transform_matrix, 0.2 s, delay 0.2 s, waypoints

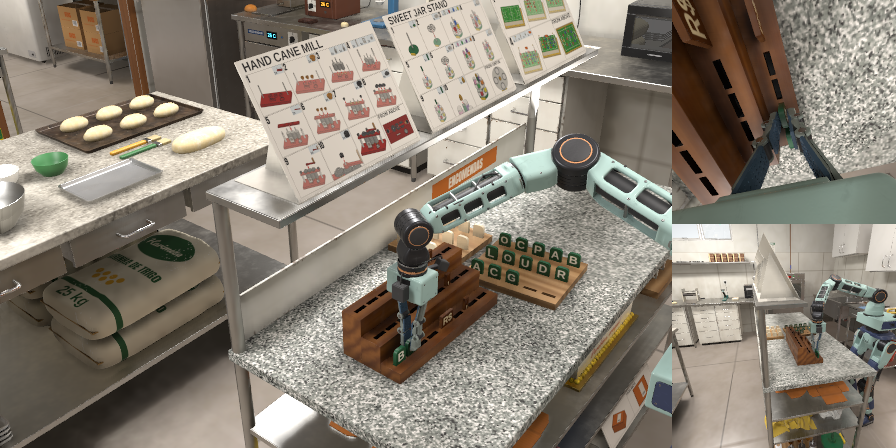R 592 188 70, 0 1 -100, -100 4 0, 15. Base. Camera -120 1228 1046, 58 -66 -48, -76 -65 -4
matrix: -0.043 -0.999 0.004 0.592 -0.999 0.043 0.006 0.188 -0.006 -0.004 -1.000 0.070; gripper: 0.015
base: 0.000 0.000 0.000

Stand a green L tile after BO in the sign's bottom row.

matrix: -0.047 -0.999 0.000 0.592 -0.999 0.047 0.003 0.188 -0.003 0.000 -1.000 0.120
